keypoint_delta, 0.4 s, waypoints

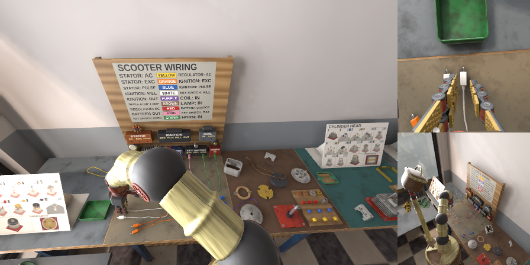R -386 824 359, -19 98 -1, -3 0 100, 23. Base. Camera 863, 0 65 76, 100 -1 0

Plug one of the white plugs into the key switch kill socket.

R502520499498499500498499500 B500500500
